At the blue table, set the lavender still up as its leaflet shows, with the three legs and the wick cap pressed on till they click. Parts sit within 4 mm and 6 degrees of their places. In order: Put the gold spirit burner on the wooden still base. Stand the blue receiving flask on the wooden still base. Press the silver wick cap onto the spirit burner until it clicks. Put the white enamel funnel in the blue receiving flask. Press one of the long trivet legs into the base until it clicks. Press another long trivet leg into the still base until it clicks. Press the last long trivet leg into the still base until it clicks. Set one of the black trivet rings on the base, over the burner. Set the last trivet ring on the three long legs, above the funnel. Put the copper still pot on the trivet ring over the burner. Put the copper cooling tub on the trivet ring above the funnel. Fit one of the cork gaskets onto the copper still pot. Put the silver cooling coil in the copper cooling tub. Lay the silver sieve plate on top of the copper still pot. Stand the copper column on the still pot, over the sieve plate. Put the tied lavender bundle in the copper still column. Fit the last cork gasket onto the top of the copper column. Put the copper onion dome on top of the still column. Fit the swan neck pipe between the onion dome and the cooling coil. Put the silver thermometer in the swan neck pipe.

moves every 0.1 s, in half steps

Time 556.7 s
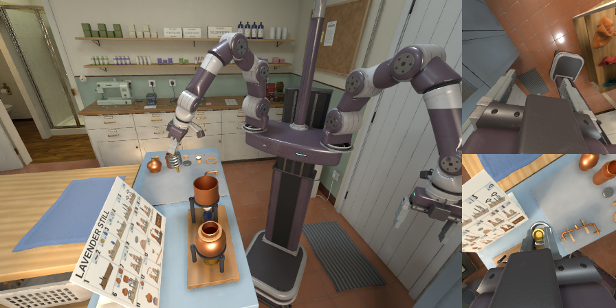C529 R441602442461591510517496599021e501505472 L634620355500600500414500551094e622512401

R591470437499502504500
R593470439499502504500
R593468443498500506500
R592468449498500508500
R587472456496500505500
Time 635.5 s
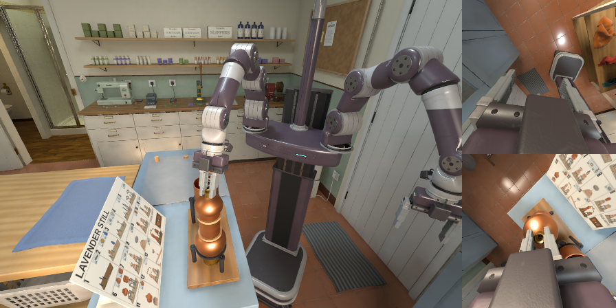C529 R482604375489595472407500537022e509513446 L634620355500600501414500551094e622513402

hold
R499502504500500500514
hold
hold
hold
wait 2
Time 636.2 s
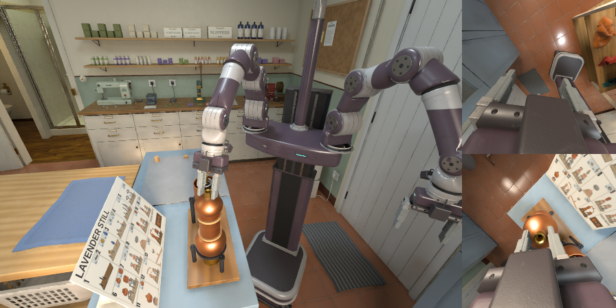C529 R482604375489595472407500537036e509513446 L634620355500600501414500551094e622513402

R499482502
R499466504
R493456515502502501500
R485460529504504499500
R471484552509510499500
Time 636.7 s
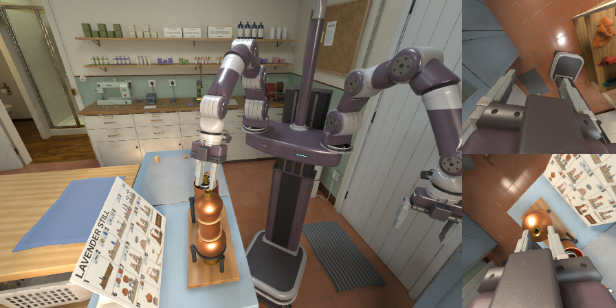C529 R480596378489596474408500539036e510510450 L634621355500600501414500551094e622513402

R459512575511514499500
R454532592513518500500
R454540601515518498500
R459542604518520497500
R461542605518520497500
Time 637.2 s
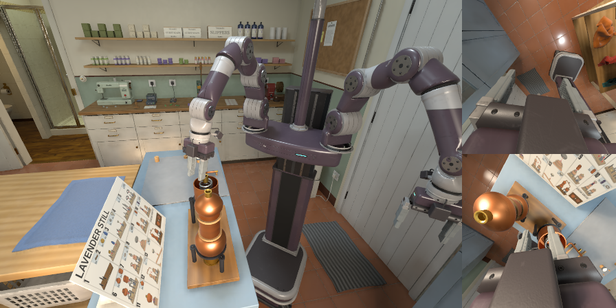C529 R469605402487598488415496553036e505508456 L634620355500600501414500551094e622513402

R464542606517520499500
R468542607516520497497
R472542609516520497500
R474544609516520495500
R478542610516518495500
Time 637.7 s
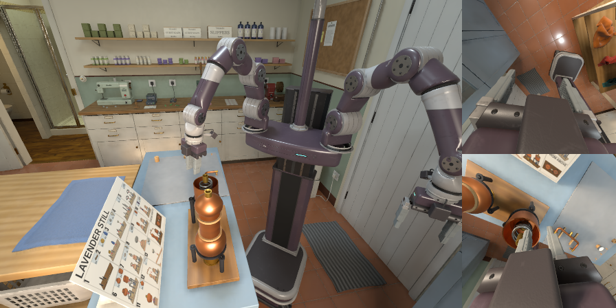C529 R461617430491600503425491566033e499509462 L634620355500600501414500551094e622513402

R482542612517518493500
R486542611517520493500
R490544610516520490497
R492544611514520490500
R497544610514520490500
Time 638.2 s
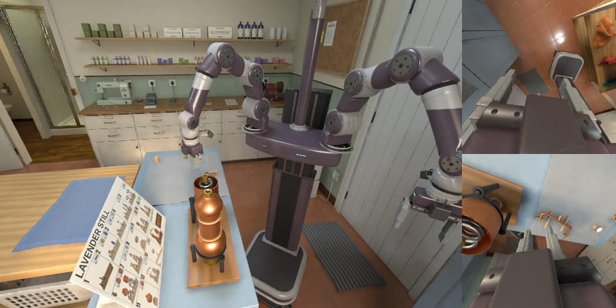C529 R458628458501599517437488577030e489513468 L634620355500600501414500551094e622513402

R501544609512522487500
R506544609513522485500
R507544609511520485500
R510546608509520484500
R515546605507522483500
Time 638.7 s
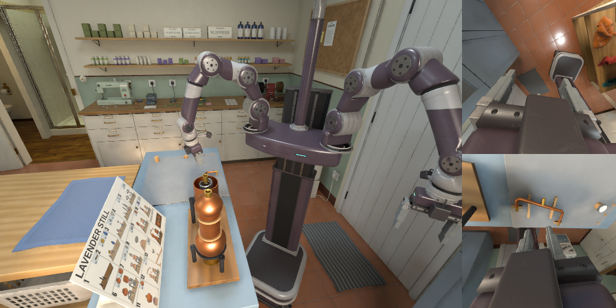C529 R460640485519595523451489586030e476521478 L633620355500600501414500551094e622513402

R517546604505522483500
R520546603502524480500
R524548602500524479500
R528548599500524479500
R527548593498522480500
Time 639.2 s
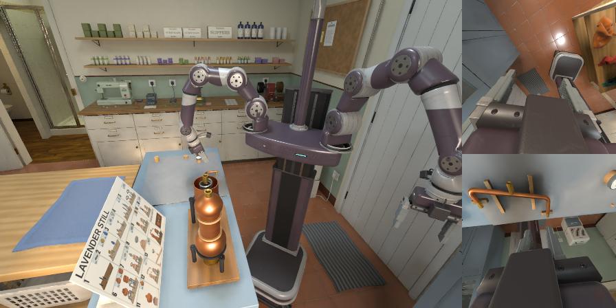C529 R465652510541590516469497595030e465534497 L633620355500600501414500551094e622513402

R525552575497518484500
R519554554499514489500
R512546529500508494500
R505532512
R501518503
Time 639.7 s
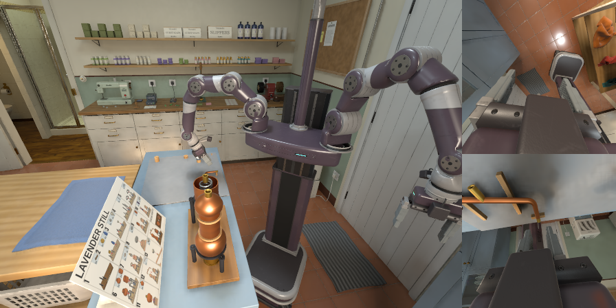C529 R468663520550586510478501597030e460548510 L633620355500600500414500551094e622513402

hold
R502500501
hold
hold
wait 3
R503498499
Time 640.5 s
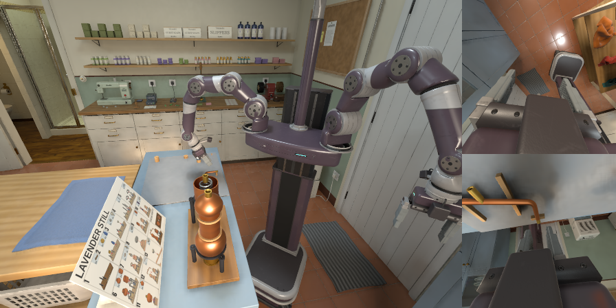C529 R468664520549586511477501597030e460548510 L633620355500600500414500551094e622513402

hold
hold
hold
R504512499
R506526500
R510544501500502500500
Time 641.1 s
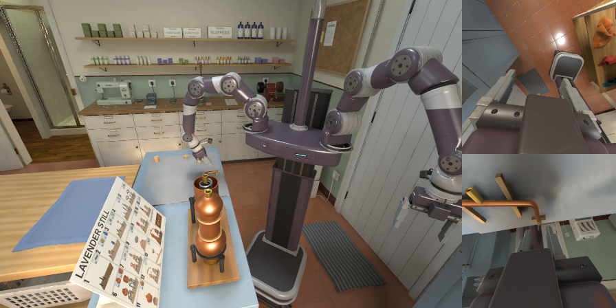C529 R469666520549586511477501597030e459551510 L633620355500600500414500551094e622513402

R510556501
R508558501
R504550499
R502536501
R500522500
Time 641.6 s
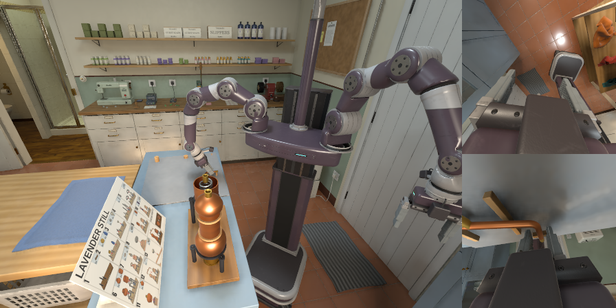C529 R471680520550586510478501598030e457563511 L633620355500600500414500551094e622513402

hold
hold
R502498501
hold
hold
R502498501500500500470
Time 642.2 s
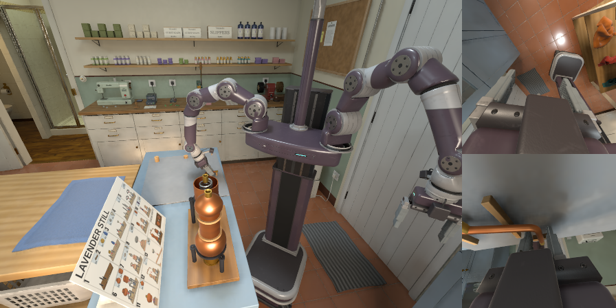C529 R470681520549586510478500598030e457564510 L633620355500600500414500551094e622513402

hold
hold
hold
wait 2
R500484500
R500468500
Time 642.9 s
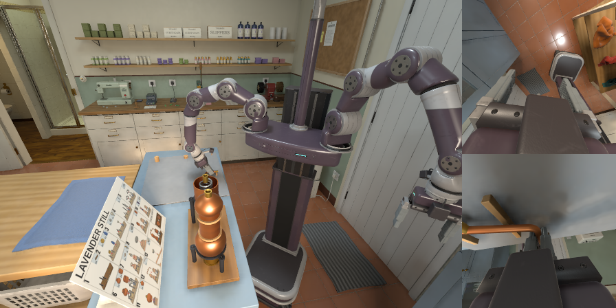C529 R471680520549586511478500598011e457563510 L633620355500600500414500551094e622513402

R498452499501500503500
R495444494502500507500
R484440484502500515500
R472438476500498525500
R466438468496500532500
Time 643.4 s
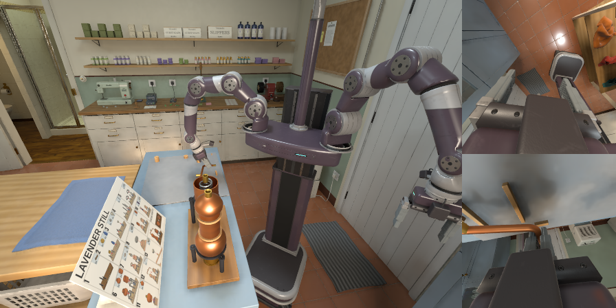C529 R467666517539591513478496597011e461547507 L633620355500600500414500551094e622513402

R463440463489500534500
R462440461485500535500
R463438459482500536500
R459434456484502537500
R458428453490502537500
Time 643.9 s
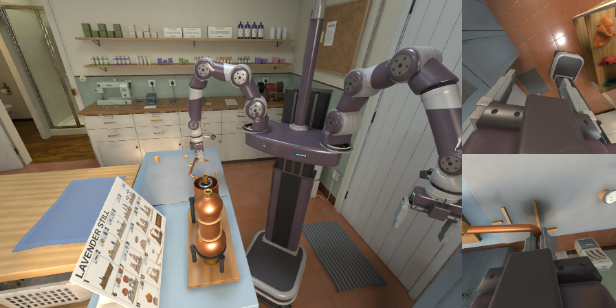C529 R457650506507600502479499598011e471526503 L633620355500600500414500551094e622513402

R456422448494500538500
R455418444496500539500
R455416442496500541500
R456414440494500540500
R457412436492500539500
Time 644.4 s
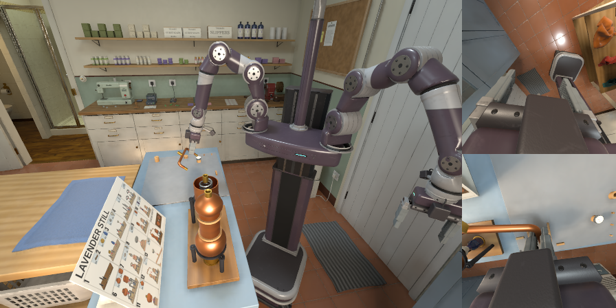C529 R446630492472596499480495598011e489511494 L633620355500600500414500551094e622513402

R462414435489500536500
R472434449489498528500
R481456469493498517500
R486468477494500513500e516488497 Le500502500
R486472477493500510500e502480494 Le500504500
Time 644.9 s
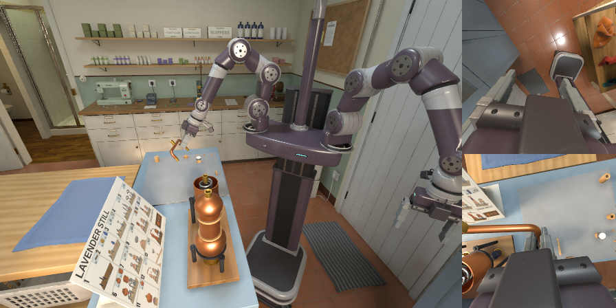C529 R439615482452587493481497598011e506508492 L634620355500600501414500551094e622513402

R487472475492498512500
R489472476492498512500
R491462462489498515500
R489442436483496522500
R500440412480496525500
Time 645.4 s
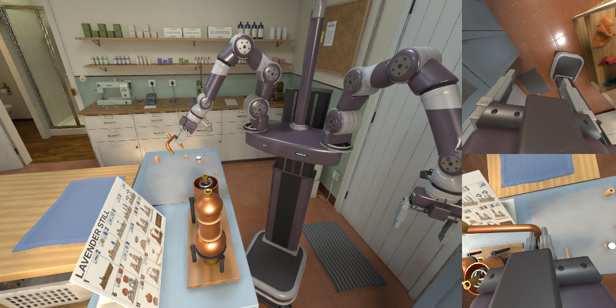C529 R436605472440579485480503598011e511505491 L634620355500600500414500551094e622514403

R519454395479496519500
R539478391487496515500
R554496395498500512500
R566510405510506516500
R571516413519510521500
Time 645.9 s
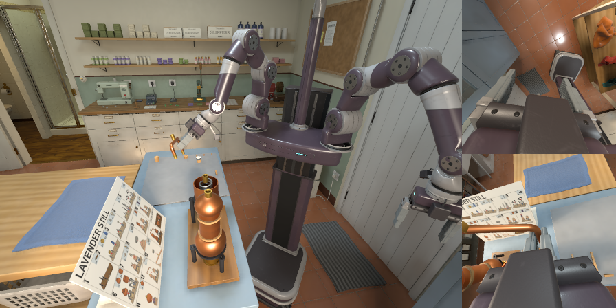C529 R446600446429568482480505598011e513501480 L634620355500600500414500551094e622514403

R577516422519510527500
R582514425512508529500
R582514434502502526500
R577514441492496518500
R563512455489494509500
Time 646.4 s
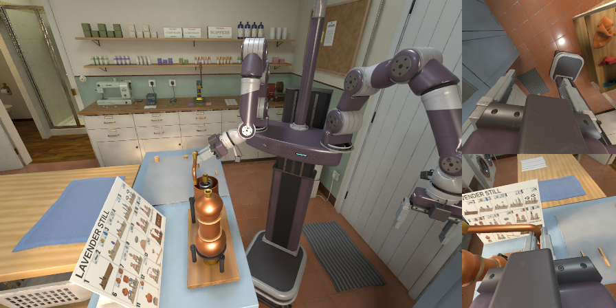C529 R466604427415551490486495599011e521510456 L634621354500600501414500551094e622514403

R543510470489494501500
R523506486492496498500
R508502496
hold
hold
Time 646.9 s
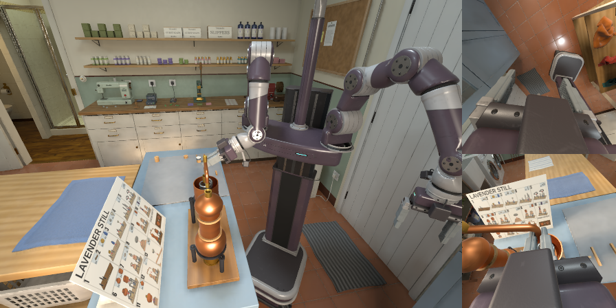C529 R472605422415550485483500599011e524511454 L634620355500600501414500551094e622514403

hold
hold
hold
hold
R498498506
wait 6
R498508506
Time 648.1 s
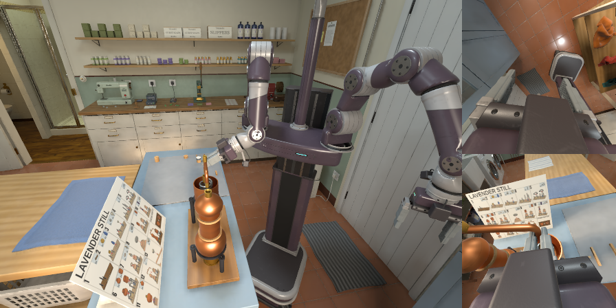C529 R472605423415550485483500599011e524511454 L634620355500600501414500551094e622514403

R499518510500500500500
R499522508
R499522504
R499522504500498500500
R501518504
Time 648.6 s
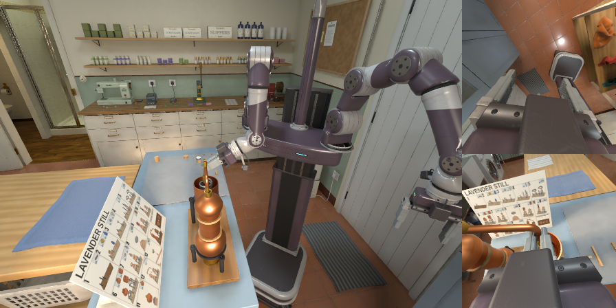C529 R472610423415550485482500598011e524516450 L634621355500600501414500551094e622514403

R501516504
R499510504
R499506504
hold
hold
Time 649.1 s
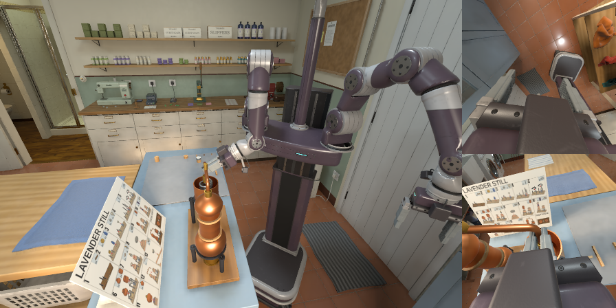C529 R472613423414550485482499598011e524518448 L634621355500600501414500551094e622514403

hold
R499502504501500498514
hold
hold
hold
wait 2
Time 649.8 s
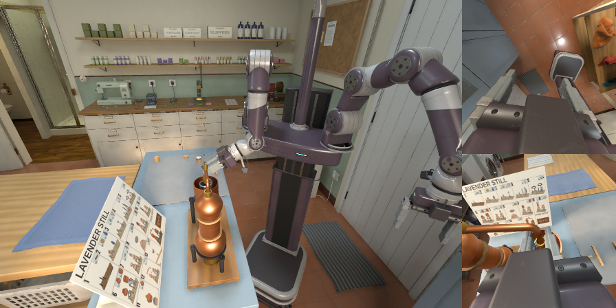C529 R472613423415550485482499598025e523518448 L634620355500600501414500551094e622514403

R515490505
R531480510
R541474517
R542472528
R522480551502502501500
